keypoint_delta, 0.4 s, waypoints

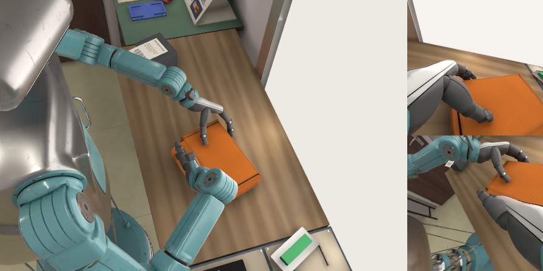R -59 959 494, -91 41 7, 30 53 79, 28, tips 55 104 74, 27 144 97, 5 151 106. L 110 1015 637, 26 60 -76, -83 -26 -49, 83, tips 15 3 124, 21 -96 125, 4 -96 125. Base. Camera 1883, 5 84 53, 100 -6 0

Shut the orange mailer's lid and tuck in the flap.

R499521499499497498502502505t500500500i500500500m500503496 L512497507491479495475505485t500500501i499499501m500500500 B500500500
